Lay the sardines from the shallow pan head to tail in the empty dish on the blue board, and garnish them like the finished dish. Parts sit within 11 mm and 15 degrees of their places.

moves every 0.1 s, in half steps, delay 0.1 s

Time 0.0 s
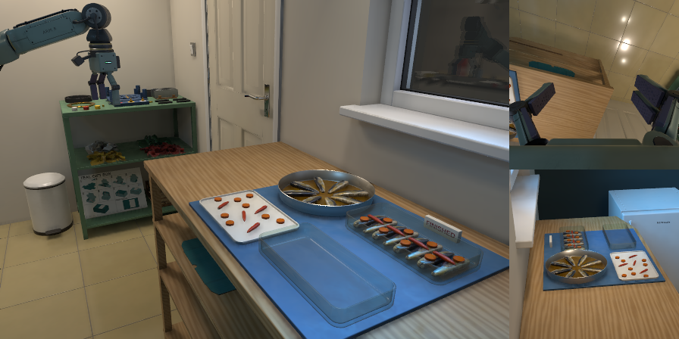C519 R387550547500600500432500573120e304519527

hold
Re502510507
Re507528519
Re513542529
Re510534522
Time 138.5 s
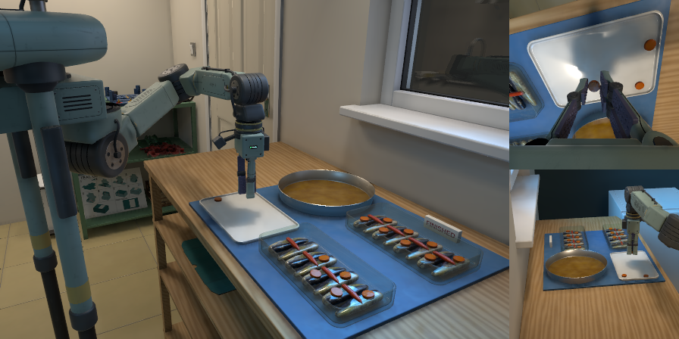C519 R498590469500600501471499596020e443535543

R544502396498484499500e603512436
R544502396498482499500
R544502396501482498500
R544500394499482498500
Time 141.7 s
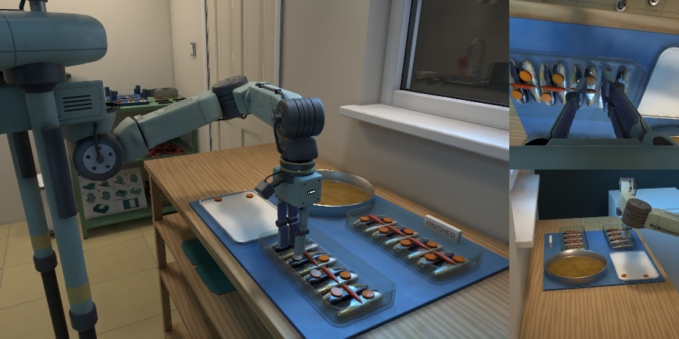C519 R519594419500600500446500584024e486538501

R469484602500504500503e444492588
R467496611e436502594
R469500612499504502500e431508591
R469500612
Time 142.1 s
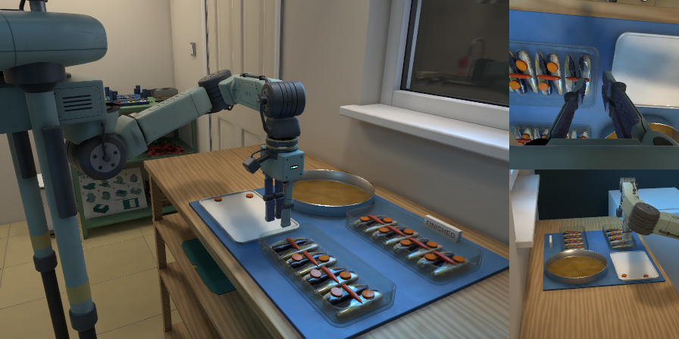C519 R513590439501600500448501585027e476536518

R466502613502504501500
R467500609502504501500
R469500612
R469500612501504502500e410516562
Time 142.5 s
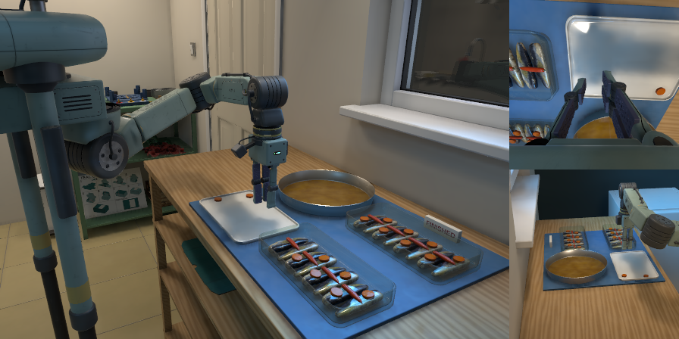C519 R506590462501600500450501587027e459540535

R469502612501504502503
R469500610502504501503
R469504610502502501503
R472510598500502500500e415516530
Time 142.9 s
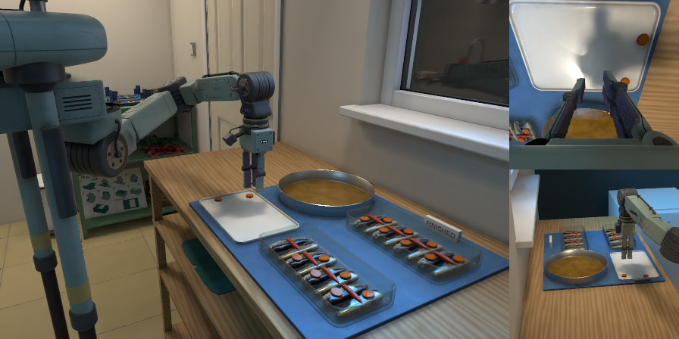C519 R499590487500600500452500588030e436546550

R477514583e418488518
R485518554502502501500e443482509
R490518526e474492503
R497514510
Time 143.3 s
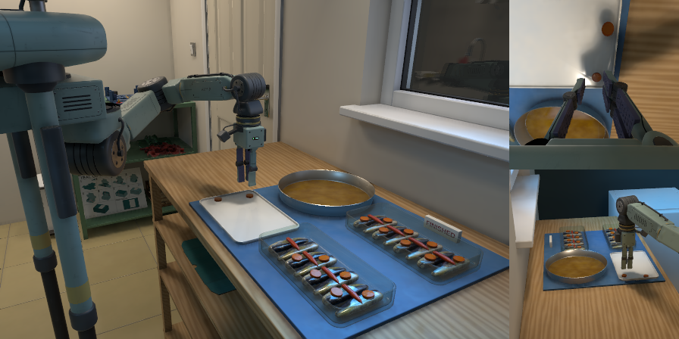C519 R496593499500600500453500589030e424545552

hold
hold
hold
R500506500
R500514500
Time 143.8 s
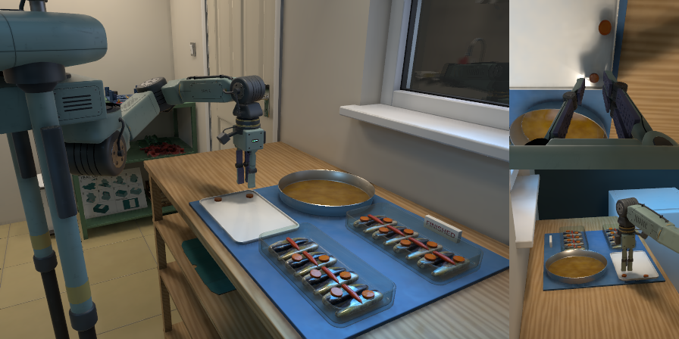C519 R496594500500600500453500589030e423545553

R498526499
R498532499
R500532500
R500528500
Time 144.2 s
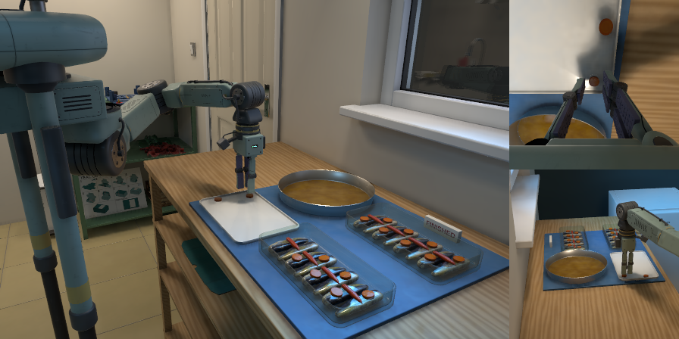C519 R495599500500600500454500589030e423548553

R500518500
R500512500500500500488
hold
R500502500
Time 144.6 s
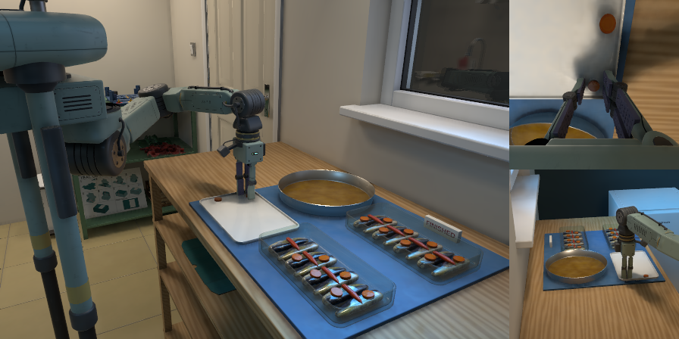C519 R495603500500600500453500589030e423550554

hold
R500498500
R500488500
R501472498500502500500
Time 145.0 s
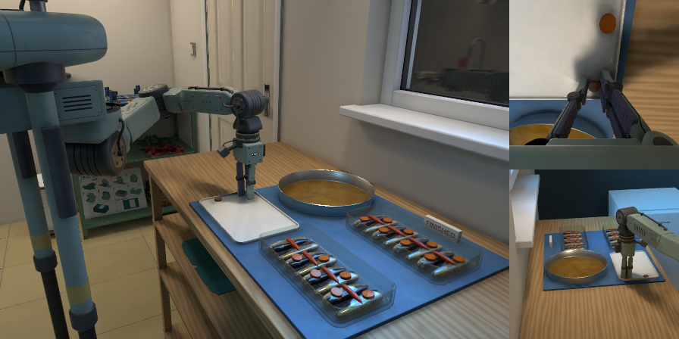C519 R495603500500600500453500589020e423550554

R505452489500522500500
R511440474500544500500e530478490
R521448456500564500500e550482485
R529464440500578500500e570492480
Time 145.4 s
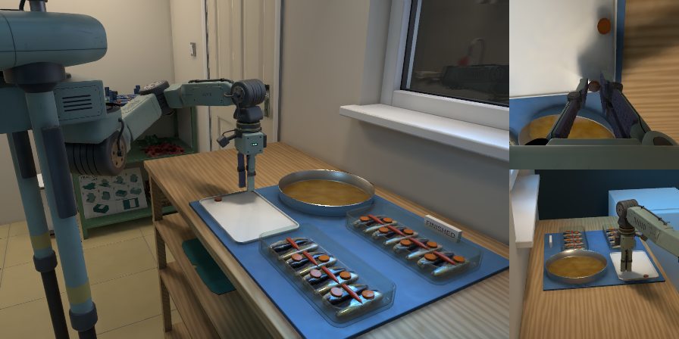C519 R496595498500600500467500594020e425547553

R533486433499582502500e575492475
R533496428499582502500e569474469
R533500428500582500500e567484469
R533498428501584498500e574502467
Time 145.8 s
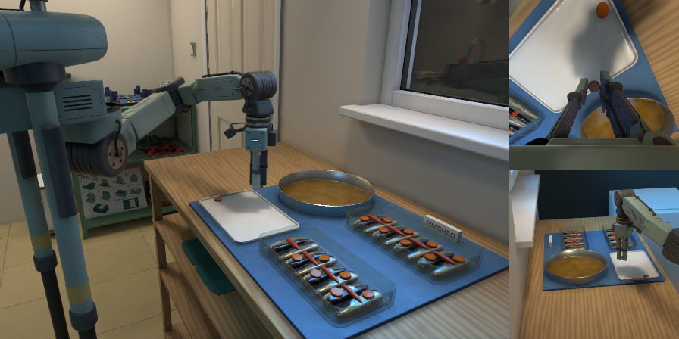C519 R503590485499600500523500597020e440544548

R535502429498582499500e574516467
R534500431498580499500e573516460
R533500428500582500500e573514456
R532500430501582498500e565504454
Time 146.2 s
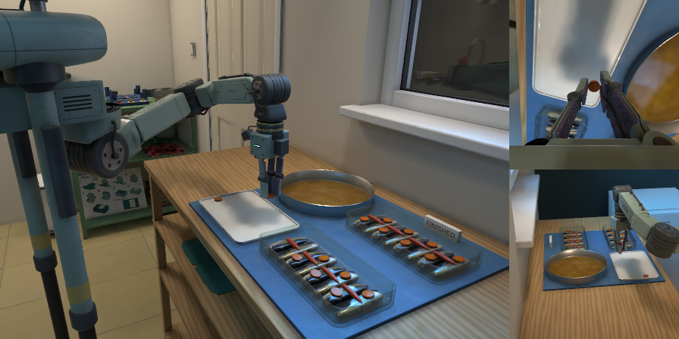C519 R510590470499600500573500568020e455545540

R533502428498584499500e555484451
R535500429498582499500e554484447
R534498431500580500500e557500445
R532500430501582498500e557514443
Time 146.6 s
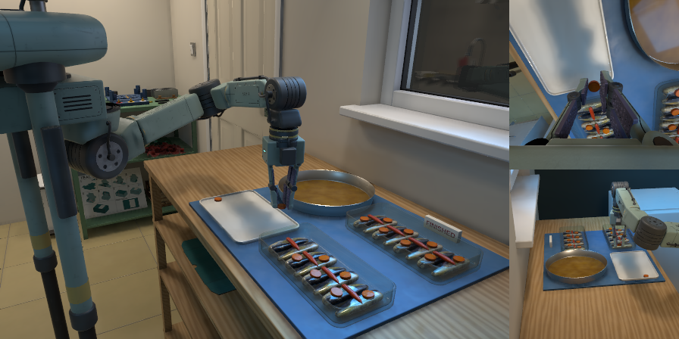C519 R517590455499600500599501515020e468544529

R533502428499584498500e554512440
R535500429498582499500
R531500434500572500500
R527502439500560500500
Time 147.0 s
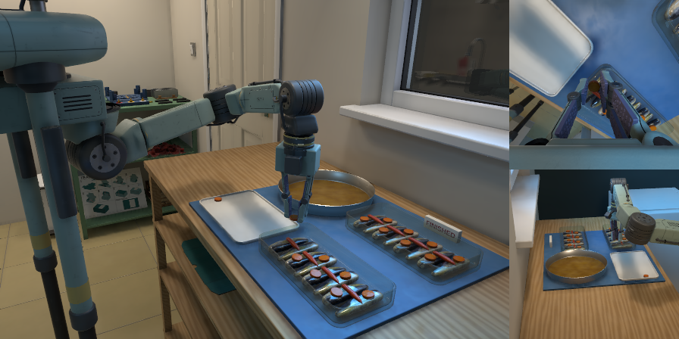C519 R524590439499600500588501453020e482547514

R522502452499540498500
R515502469499518498500
R508502486
hold
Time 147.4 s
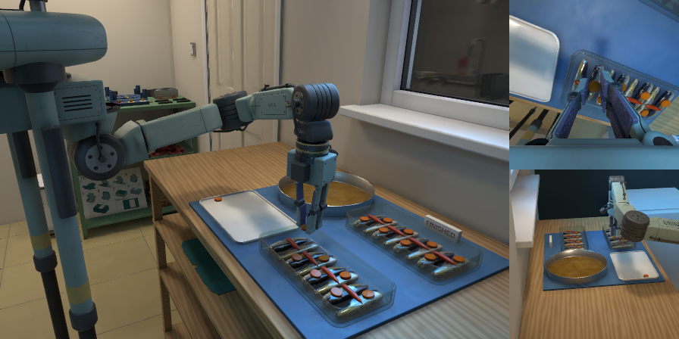C519 R528590430500600500574500433020e486548508

R500500500
hold
hold
hold
R500506500e497494503
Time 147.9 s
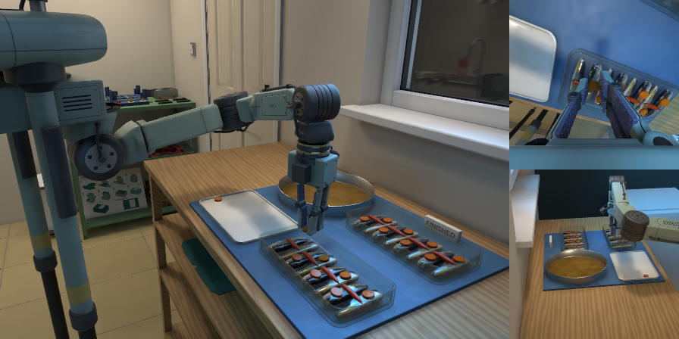C519 R528591430500600500574500433020e486548507

R500514500
R500526500
R500534500
R500534500
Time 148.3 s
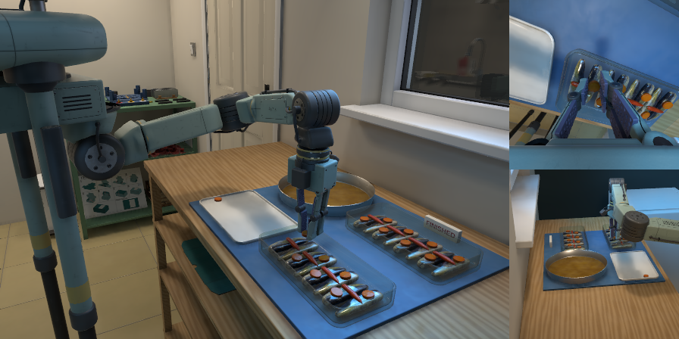C519 R528595430500600500574500433020e486550508

R500528500
R500518500
R500512500500500500504
hold
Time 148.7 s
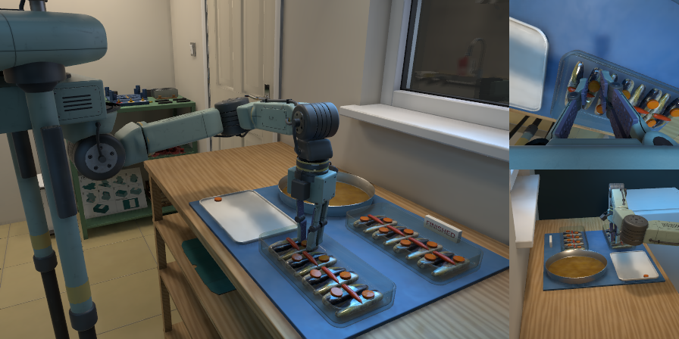C519 R528599430500600500574500433020e486552508

hold
hold
R500498500
R500488500
R499476504
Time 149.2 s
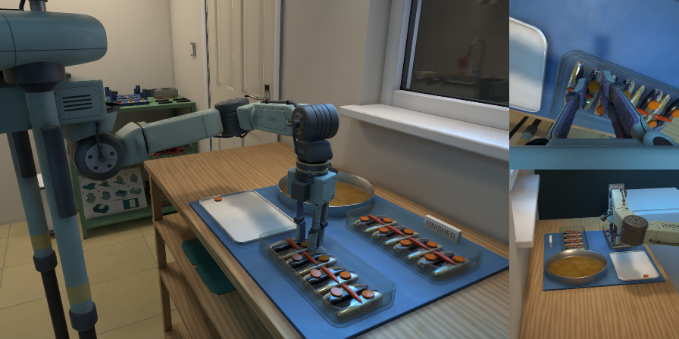C519 R528599430500600500574500433024e486552508

R487460517500494500500
R471452536500486500500e474470534
R450460559500478500500e457468558
R438480574500470500503e435456577
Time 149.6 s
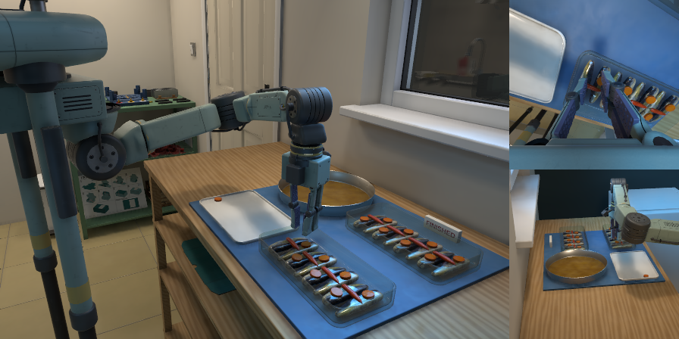C519 R525591434500600500578500438024e484549512

R431494584499466502500e422462584
R428500586499464502500e419480581
R429502584499464502500e419494575
R429502584501466502500e413496571
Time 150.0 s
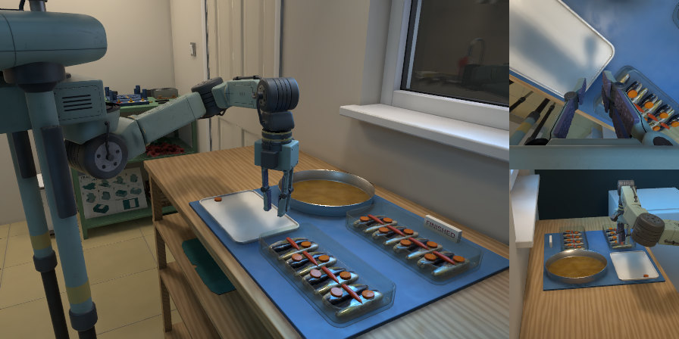C519 R510590451501600499591499458027e469542528

R429500584501466502500e406498569
R429500584499466502500e399502563
R428500586499464502500
R429500584501466502503
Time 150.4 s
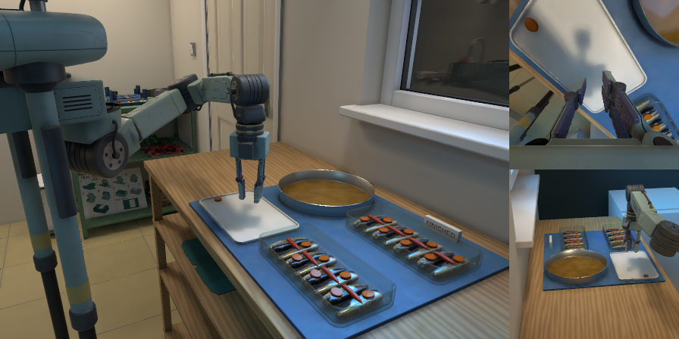C519 R494590471501600499599499485027e444542546

R429502584501466502500
R429504582501466502500e380512537
R440510573500470500500
R450516561500478500500
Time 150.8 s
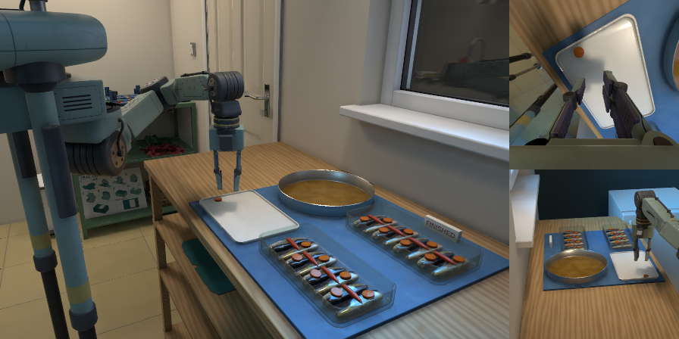C519 R481590485500600500600500506030e426545552

R468520539499488502500
R484518520501494502500
R494512507
hold
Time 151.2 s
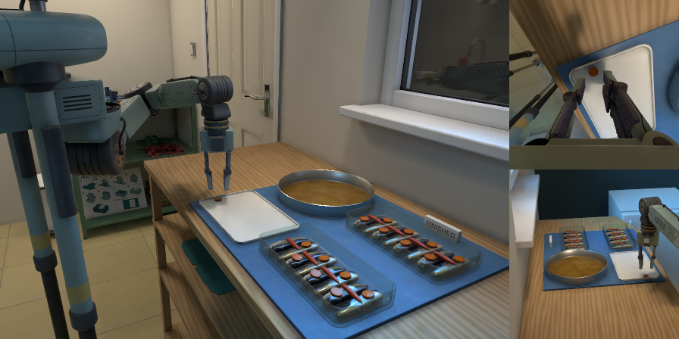C519 R475594493500600500599500514030e412550555

hold
hold
R500506500
R500514500
R501526498
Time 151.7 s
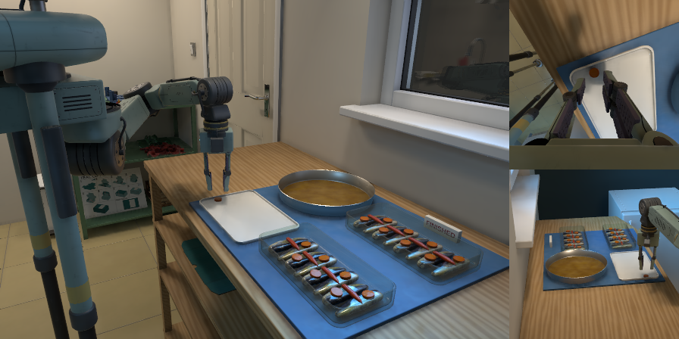C519 R475595493500600500599500514030e412550555

R501534498
R498532499500502500500e495514503
R498526499e496508501
R500518500e495506503
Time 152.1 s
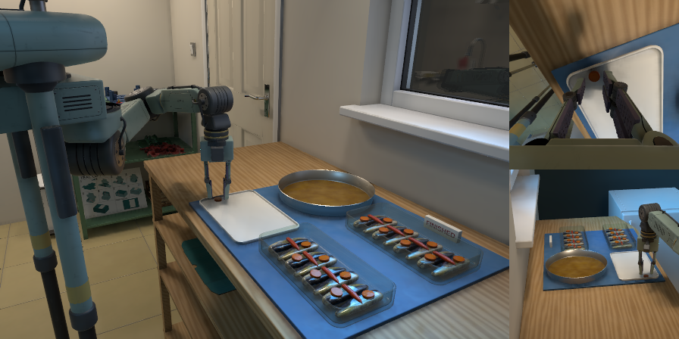C519 R475601492500600500599500514030e412553555

R500512500500500500488
hold
hold
hold
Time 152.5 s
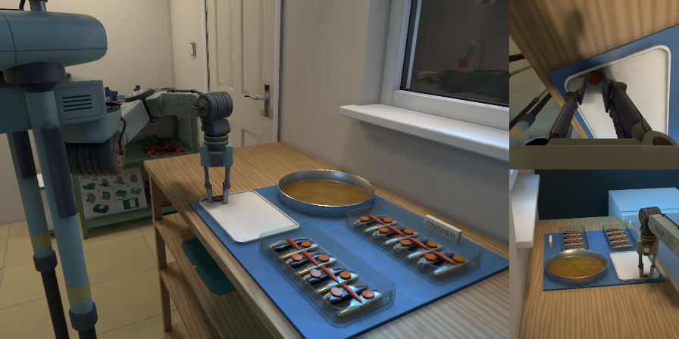C519 R475604492500600500599500513021e411554555

R502498501
R502486501
R502472499500502500500
R508450486499512502500
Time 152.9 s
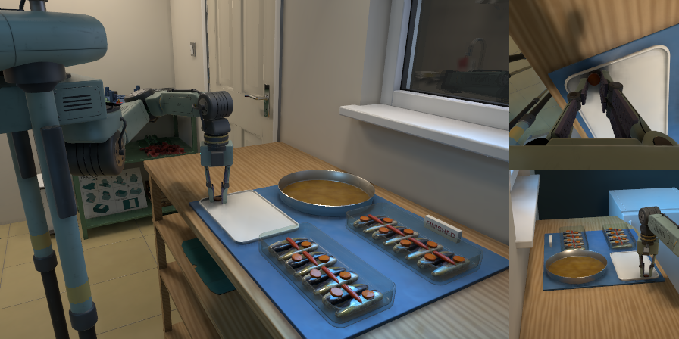C519 R475603492500600500599500513020e411553555

R519436468499526504500
R536446437500540506500e597458481
R551470415500548506500e631462464
R559488402502554509500e646474454
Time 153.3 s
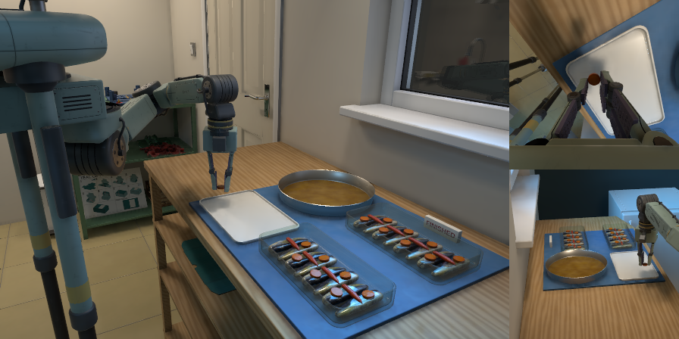C519 R479591486498600500600502497020e423547553

R560496398502556509500e645482441
R557500400502554507500e633488432
R559502400503554505500e626494421
R560502398503554505500e610474411
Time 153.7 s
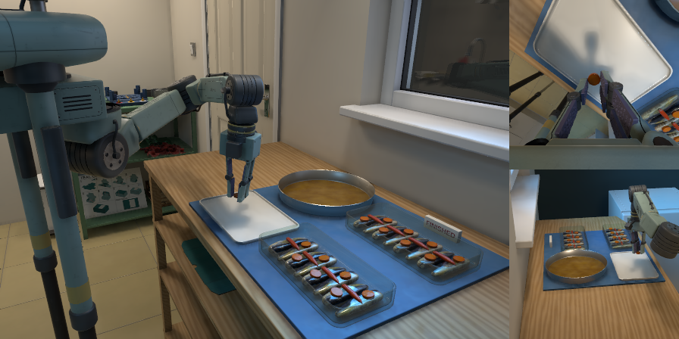C519 R491590466492600504591509460020e452543541

R560502398503554505500e596462402
R557500400505554504500e589474398
R557500402505554504500e584494395
R553502409503548503500e569500401
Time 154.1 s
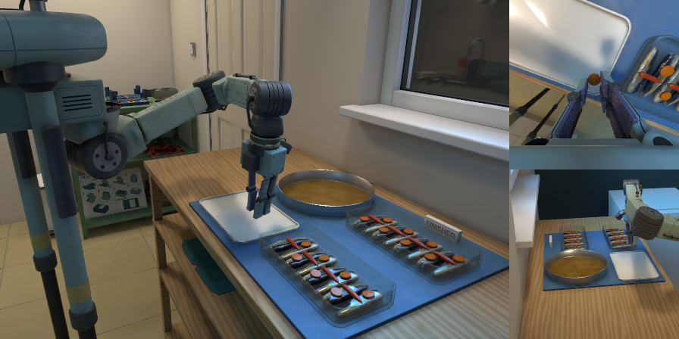C519 R503590445490599510569514429020e473537521

R544502425502538501500
R531502448502522501500
R521504469
R510504486500502500500
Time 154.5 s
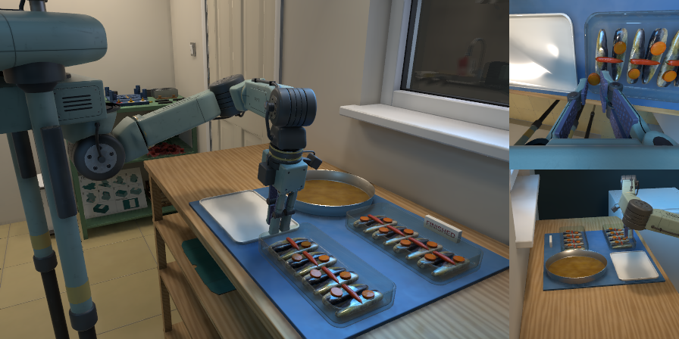C519 R512590429491598515547518413020e485538504

hold
R500500500499500498500
hold
hold
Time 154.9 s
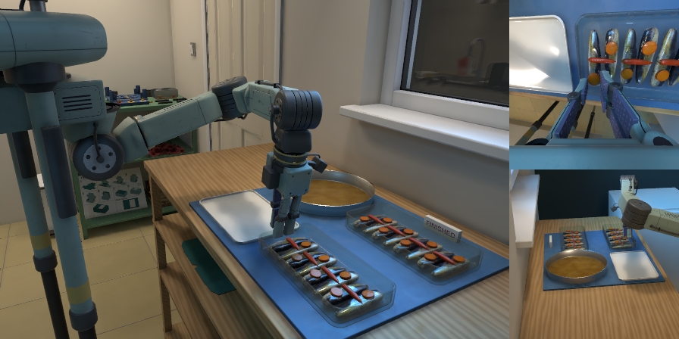C519 R513591427492598515546518413020e486538502

R499506502
R499514502
R499526504
R498534506
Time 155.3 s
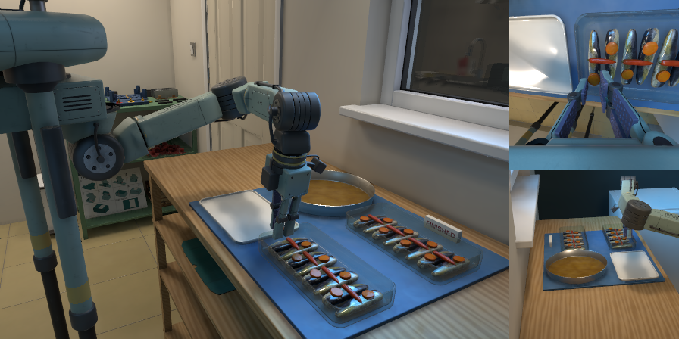C519 R513592427492599515546517413020e486539502

R496532505e500510506
R496528505
R499518504
R499512502500500500504
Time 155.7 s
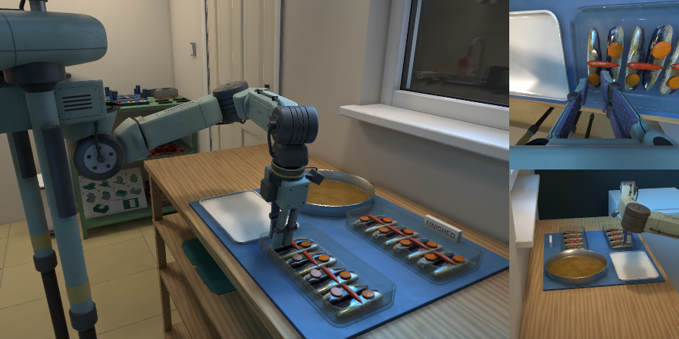C519 R513598428492599515546517413020e486542504

hold
hold
hold
R500498500
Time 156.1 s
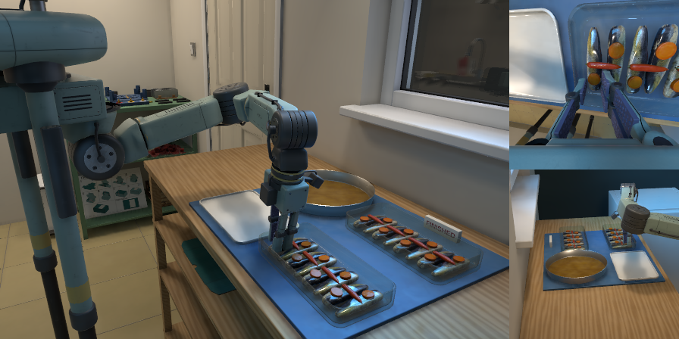C519 R513600429492599515546517413024e486543504

R501488498
R504472495500500500514
R506446487496500499500
R510426478491500495540e495468488
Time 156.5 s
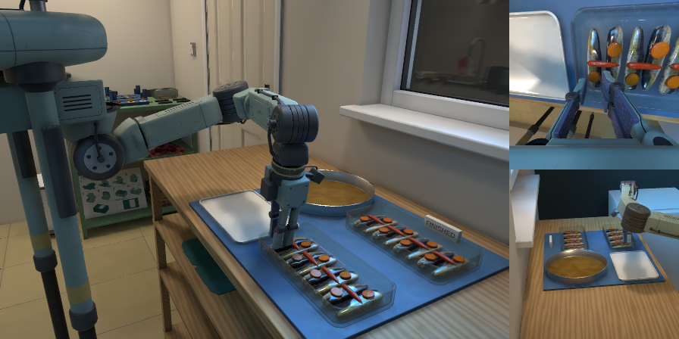C519 R513594427492599514546516413028e486541503

R519412464488500492540e495460480
R525412449484500491540e500464471
R524424442483500493540e505474466
R523442448487500494540
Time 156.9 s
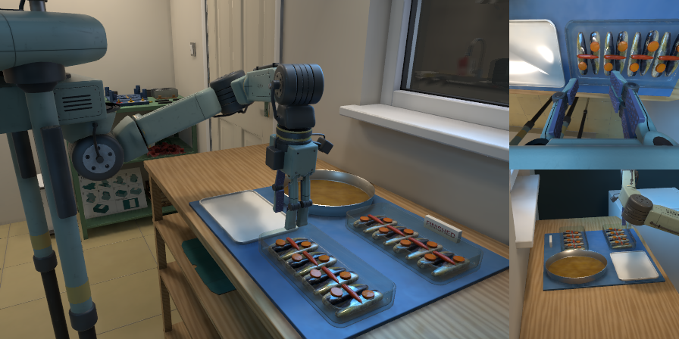C519 R517579420497600506547506412057e486535500

R519460462491500495540
R511478476495500496540
R505490489499500498540
R501496496
